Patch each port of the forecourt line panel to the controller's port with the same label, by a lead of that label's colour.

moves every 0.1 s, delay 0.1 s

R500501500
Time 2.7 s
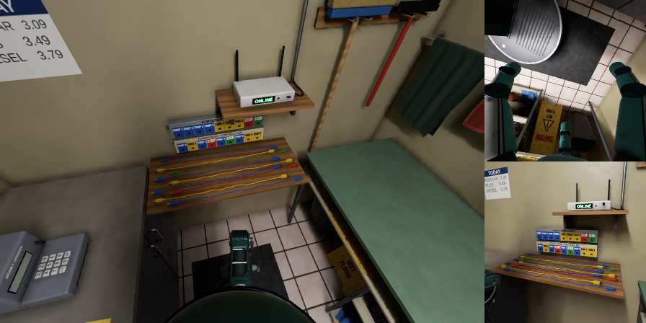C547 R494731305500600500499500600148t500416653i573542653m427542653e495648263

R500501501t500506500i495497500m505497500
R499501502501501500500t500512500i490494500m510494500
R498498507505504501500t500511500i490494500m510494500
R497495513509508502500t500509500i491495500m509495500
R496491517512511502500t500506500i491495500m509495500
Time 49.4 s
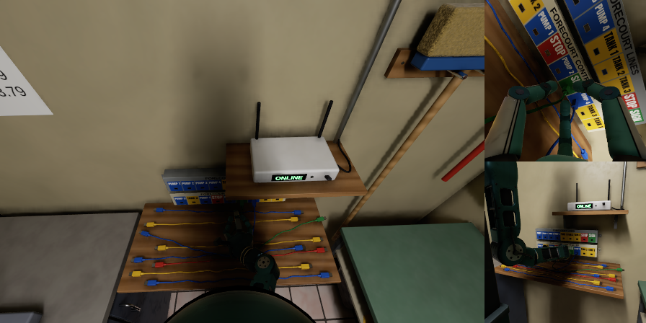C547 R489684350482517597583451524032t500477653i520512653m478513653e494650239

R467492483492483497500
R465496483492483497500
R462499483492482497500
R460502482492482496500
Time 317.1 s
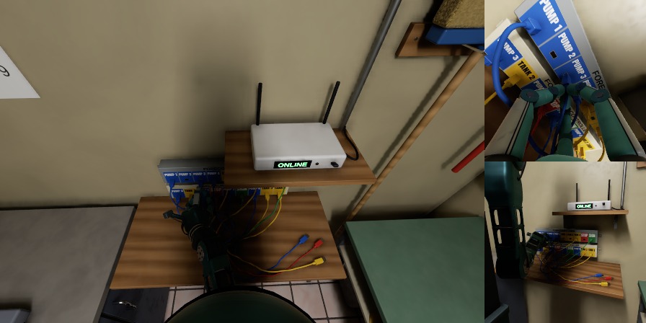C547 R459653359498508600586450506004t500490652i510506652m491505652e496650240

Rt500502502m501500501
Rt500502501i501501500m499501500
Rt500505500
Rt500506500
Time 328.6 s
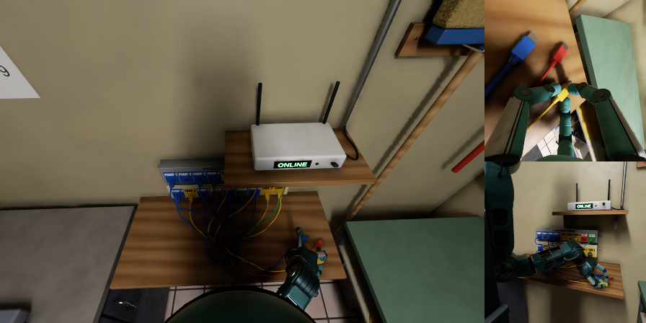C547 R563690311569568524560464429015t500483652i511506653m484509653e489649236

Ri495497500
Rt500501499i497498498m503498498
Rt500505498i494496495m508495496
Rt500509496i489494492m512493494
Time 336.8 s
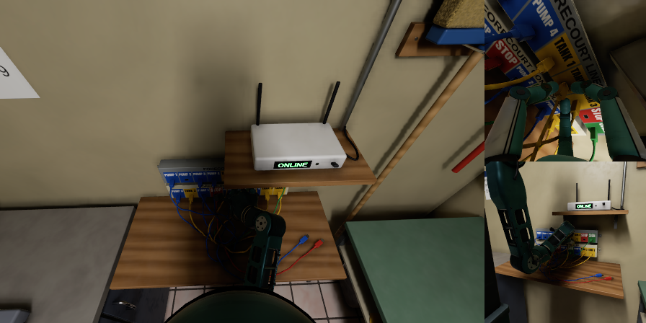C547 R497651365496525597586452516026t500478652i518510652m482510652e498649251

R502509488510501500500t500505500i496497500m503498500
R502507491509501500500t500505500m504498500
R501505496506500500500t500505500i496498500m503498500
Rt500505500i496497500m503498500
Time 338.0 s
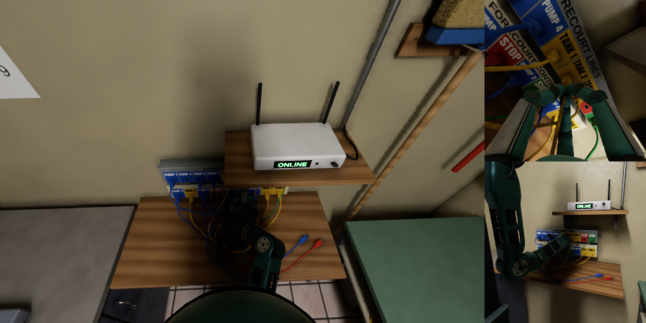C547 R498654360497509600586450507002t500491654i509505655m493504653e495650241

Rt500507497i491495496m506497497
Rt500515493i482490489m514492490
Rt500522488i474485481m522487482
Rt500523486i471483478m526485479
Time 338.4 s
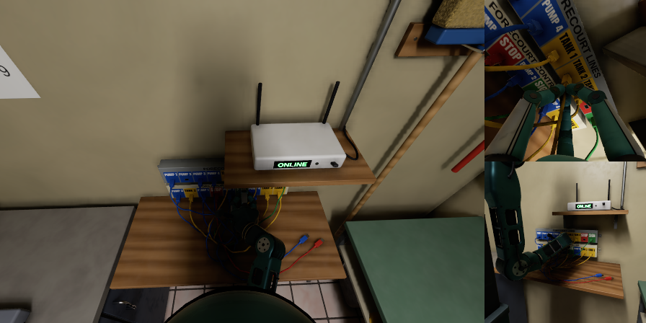C547 R498654359497509600586450507000t500491654i509505655m494503654e495650241

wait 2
R499501502
R498500504
R497500507
R498500510t500517490i475486483m522488484
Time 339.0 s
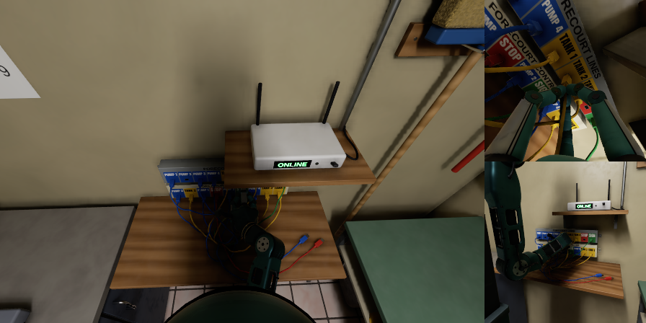C547 R498654360497509600587450507000t500493653i508505654m494503653e495650242

R499500513t500513493i480489488m516491489
R500500517t500509495i486492492m511494493
R501500519t500507497i488493494m509495495
R502500520
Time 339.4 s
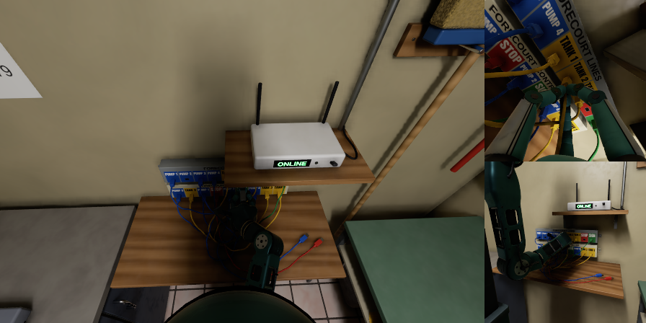C547 R497654362496510599586450508000t500493653i509505654m494503653e495650245

R502500520t500507497
hold
hold
hold
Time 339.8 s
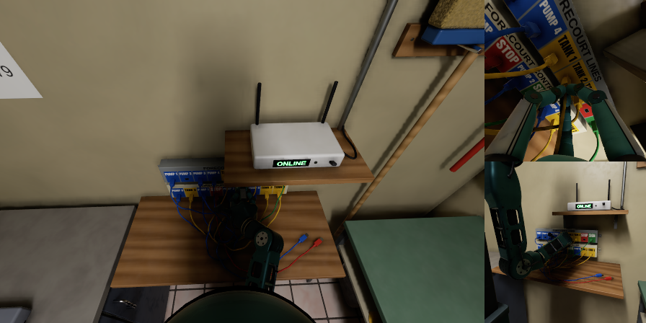C546 R497653364497510599587451508000t500493653i509505654m494503653e495650247

R500501509
R500501503i488493494m508495495
R500502500t500502498i493496496m504498497
R499501498t500493499i503502497m494503498
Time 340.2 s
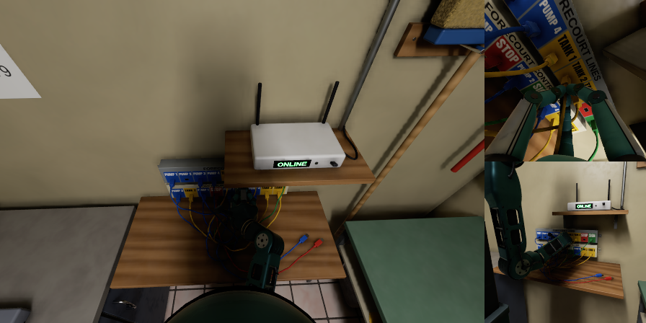C547 R497653362497509600586450507000t500493653i509505654m494503653e495650244

R499501497t500486499i509505498m488507499
R499501495t500487500i510506499m487508500
R500501491m488507501
R501501487t500497500i503502500m491505501
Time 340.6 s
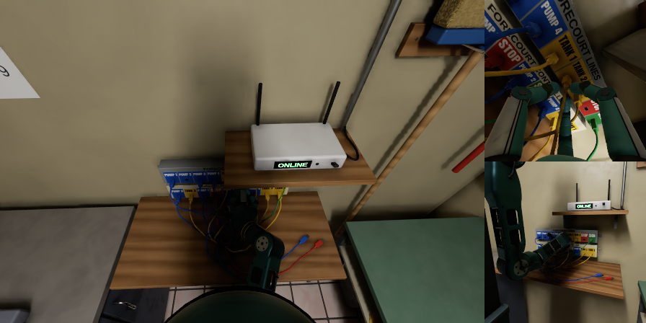C547 R497653359497509600586450507023t500479652i517510652m484509652e495650241

R501500480i501500500
R502498476t500498500i502501500m494504501
R502497480500501500500
R504496486499502500500m499500500
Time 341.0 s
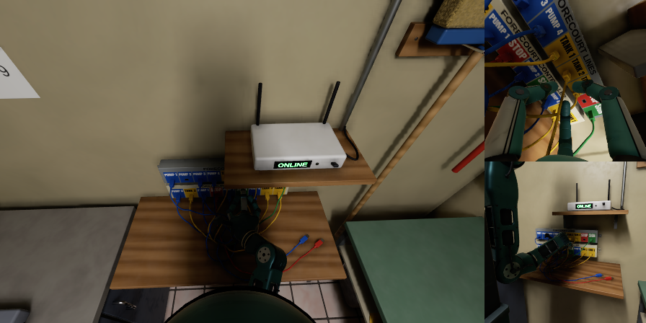C547 R498652351497509600586450507032t500477652i520511652m476514653e492649235

R512493483497504501500m503498500
R522491476494507501500
R531494471492510501500
R537500470490513501500
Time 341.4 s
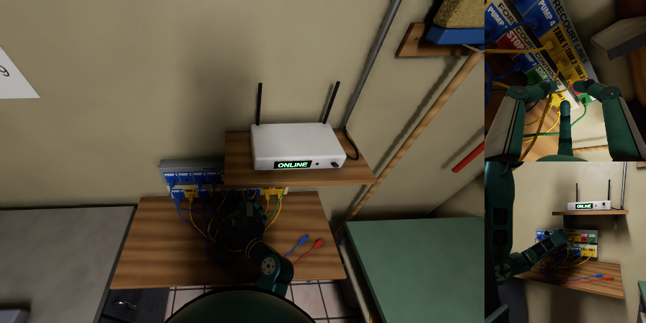C547 R504649343504515599587451504032t500476652i521512652m478513653e489649230

R541507471489514502500
R543512473489514503500
R543516475489515503500
R543518476489515504500
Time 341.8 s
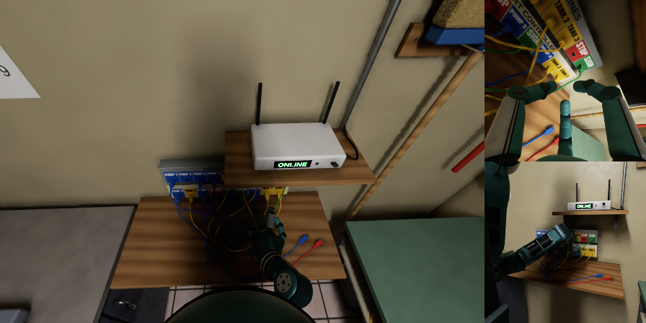C547 R521652331521530593589454495032t500476652i521512652m479512653e484648229

R543521477488515504500
R543523478488514505500
R542525481488514506500
R541527484489513506500
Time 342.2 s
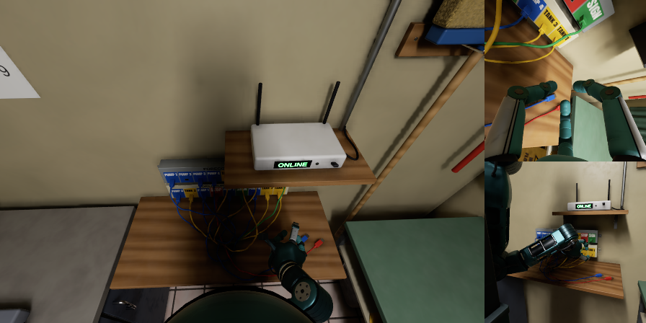C547 R539661321536546581590459484032t500476652i521512652m479512653e483648233

R540530487489513506500
R538532490489512507500
R535534495489510507500
R530534500491508506500
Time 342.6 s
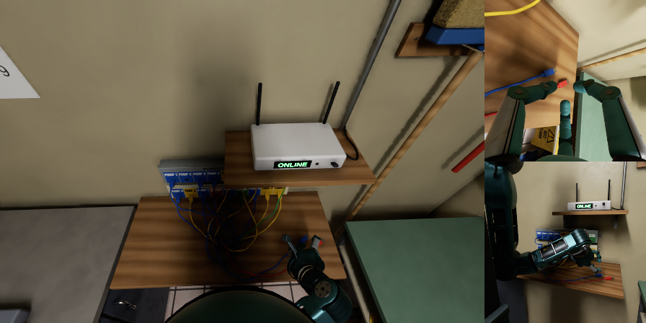C547 R555673315543561566590464474032t500476652i521512652m479512653e489650239

R520525503494506504500
R510515503497503502500
R503506502
hold
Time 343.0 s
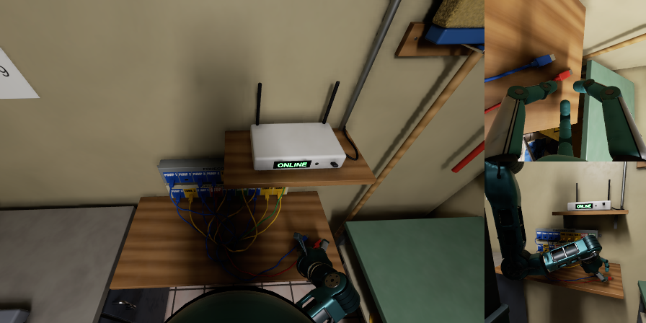C547 R562682316544568558590467471032t500476652i521512652m479512653e496650243

hold
R501501502
R502503505500501500500
R505506512
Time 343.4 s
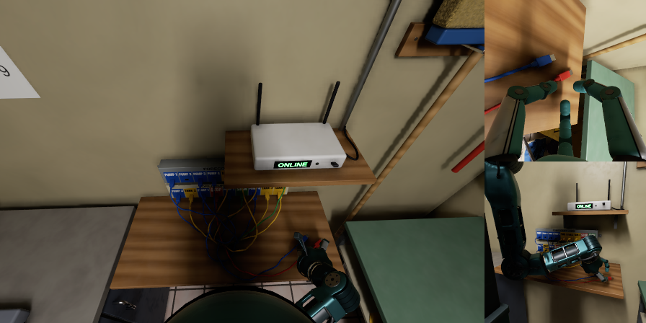C547 R563682316544568558590467471032t500476652i521512652m479512653e497650244

R508508519500502500500
R509510521500502500500
R507511519
R505513511500501500500
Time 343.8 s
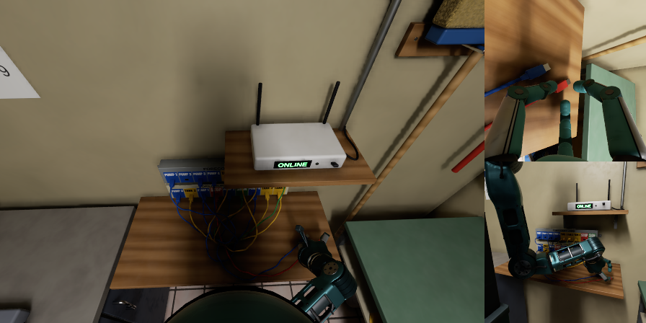C547 R566686323546568557589467468032t500476652i521512652m479512653e501650247

R503512505
R501509501
Rt500503500i498499500m503498500
R500503500t500505500i496498500m505497500
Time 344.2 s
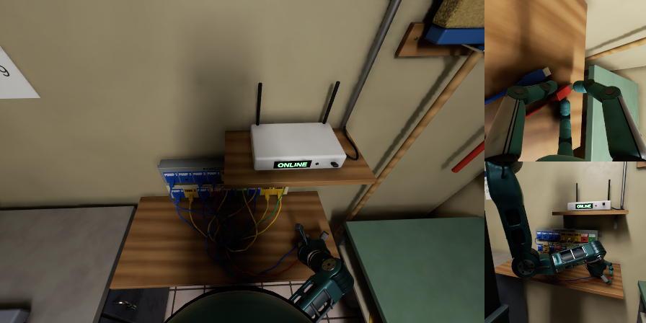C547 R567689326546568557589467468032t500476652i521512652m479512653e503649248

Rt500505500
R500503500t500505500i496498500m505497500
R500503500t500505500i496498500m505497500
Rt500505500i496498500m502499500
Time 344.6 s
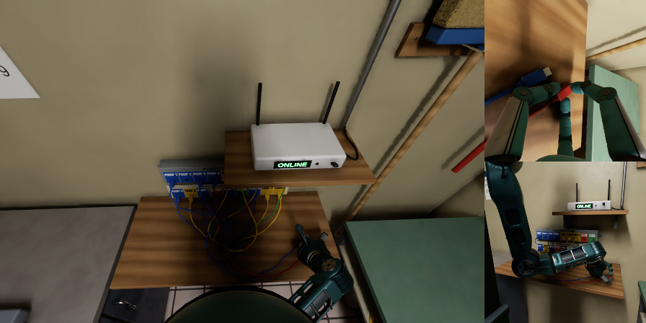C547 R567690326546568557589467468020t500482653i516509652m484509653e503649248

Rt500499500i496497500m500500499
Ri496497500
Rt500499499i496497500
Ri495497500
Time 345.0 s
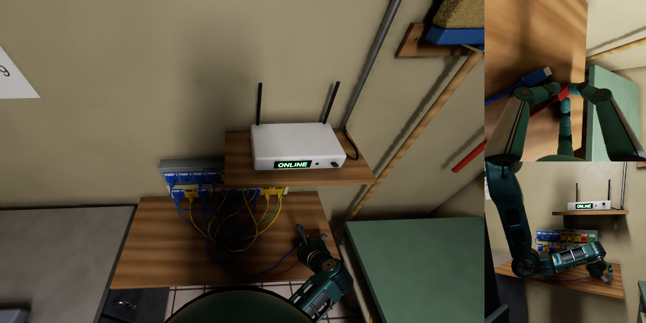C547 R567690326546568557589466468016t500482653i512507653m484509652e503649248

Ri495497500
Ri495497500
Rt500501500i498499499
Rt500504498i495497496m505497497
Rt500508496i491495493m510494495
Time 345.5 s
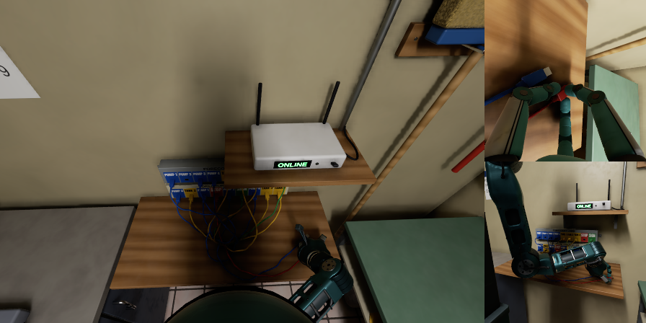C547 R567690326546568557589467468013t500482652i507504653m484509652e503649248

Rt500510496i489494493m512493494
hold
R499501500t500508497i491495495
R500499500
